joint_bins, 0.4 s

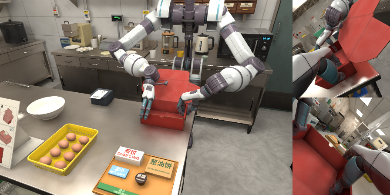R joints 72 39 -76 102 6 -61 63, 793 -108 856, 34 -12 -93, 93 20 32, 108, tips 29 -6 154, 30 123 155, 6 121 155. L joints 62 34 -44 85 87 -74 -59, 717 115 859, 0 -10 -100, -3 99 -10, 3, tips 22 -49 152, 29 -72 156, 5 -72 155. Torso joints 504. Base. Camera 1638 207 1464, -82 -30 -49, -33 94 -2

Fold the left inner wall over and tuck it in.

107 132 134 139 56 128 167 203 129 132 129 128 125 128 128 127 128 128 128 128 128 128 128 128 0 128 128 128 128 128 128 128 128 128 128 128 128 128
